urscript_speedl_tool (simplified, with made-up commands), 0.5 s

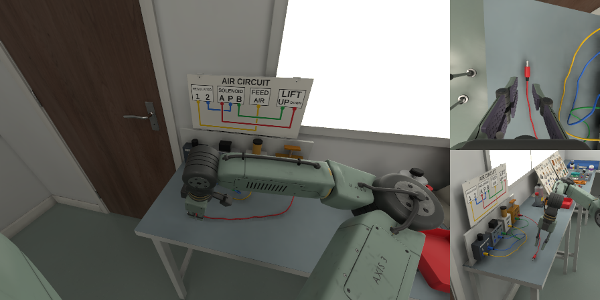R -84 443 323, -16 94 29, 22 -25 94, 26. Base. Camera 517, 0 55 83, 100 0 0

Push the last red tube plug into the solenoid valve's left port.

speedl(in_tool([0.002, -0.001, 0.003, 0.00, 0.00, -0.01]), a=5)
rq_move(199)
set_base([0.000, 0.000, 0.000])
